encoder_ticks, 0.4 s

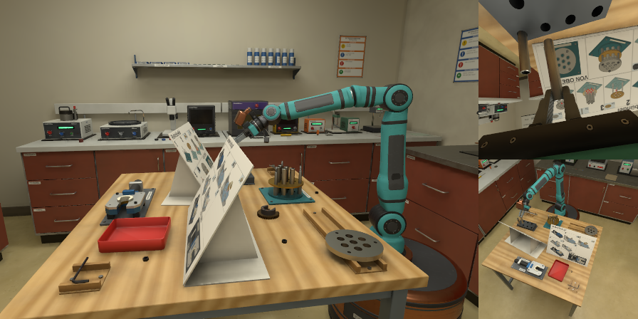R joints -2 -1 104 26 25 -31, 816 67 1021, 79 21 -58, -26 97 0, 18. Base. Camera 587 1414 1262, 15 -96 -23, -99 -15 0
2025,2034,3237,2340,2331,1692,18,0,0,2048

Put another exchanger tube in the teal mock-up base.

1996,1982,3188,2298,2433,1735,9,0,0,2048
